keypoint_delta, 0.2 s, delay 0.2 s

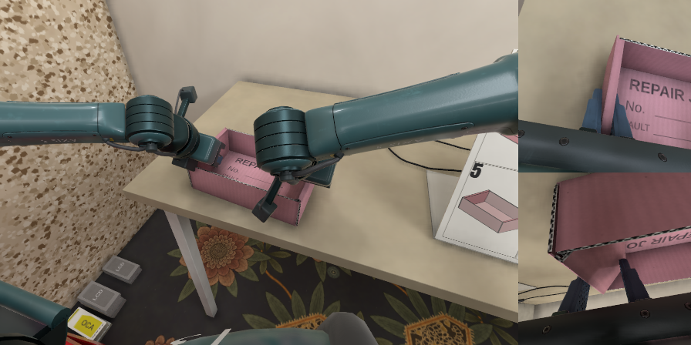R 86 316 345, 29 76 59, -91 3 41, 40. L -101 347 429, 26 77 58, 91 1 -42, 9. Base. Head 17 42. Camera 370, 0 67 74, 100 0 0

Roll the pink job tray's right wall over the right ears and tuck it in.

R510517500487500506514499494 L500510500496500501504500498
